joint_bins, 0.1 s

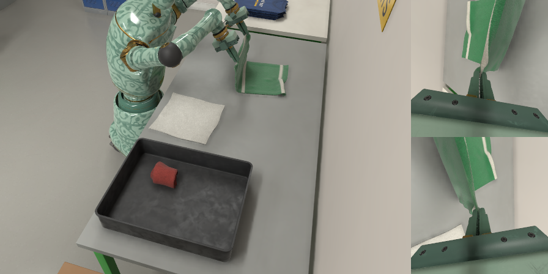R joints 143 32 -96 109 -125 101 -45, 598 -113 195, 56 0 -83, 83 1 56, 3. L joints 145 36 -99 111 -123 99 -44, 597 132 194, 56 1 -83, -83 -2 -56, 4. Torso joints 121. Base. Camera 815 -1437 1063, -18 67 -72, 96 27 1

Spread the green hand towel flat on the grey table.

124 130 129 137 131 130 134 8 124 130 128 137 132 130 133 0 128 128 128 128
